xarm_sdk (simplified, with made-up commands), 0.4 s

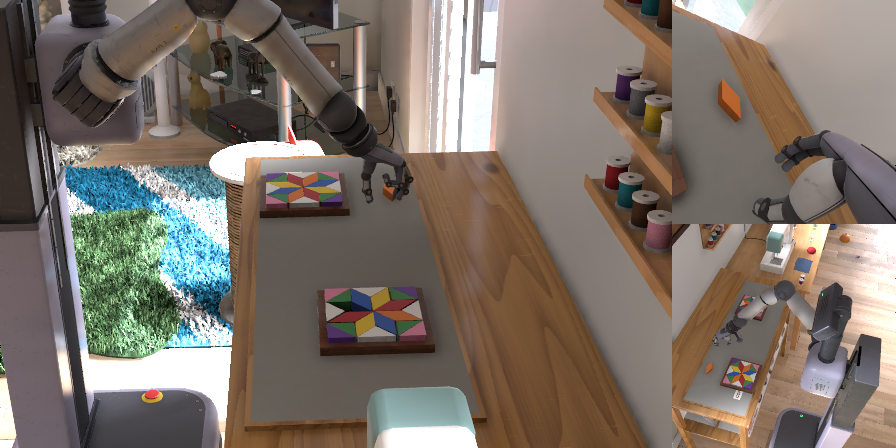R 568 -129 67, 0 -1 -100, 95 31 -1, 42, tips 13 12 105, 20 66 106, 6 66 106, -8 34 55. Base. Camera 406 -1820 839, 4 90 -44, 100 -5 -1
arm.set_servo_cartesian([568.0, -128.9, 67.3, -179.7, 0.3, 108.3])
arm.set_gripper_position(440)
arm.move_thumb(12.6, 11.9, 104.8)
arm.move_index(20.1, 66.1, 105.6)
arm.move_middle(5.6, 66.3, 105.5)
arm.move_ring(-8.1, 33.9, 55.1)
base.move(0.0, 0.0, 0.0)

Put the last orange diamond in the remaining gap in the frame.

arm.set_servo_cartesian([590.2, -16.5, 59.7, -180.1, -0.2, 114.6])
arm.set_gripper_position(442)
arm.move_thumb(12.7, 12.0, 104.8)
arm.move_index(20.1, 65.5, 105.5)
arm.move_middle(5.6, 67.0, 105.4)
arm.move_ring(-8.1, 33.5, 54.7)
base.move(0.0, -0.1, 0.0)
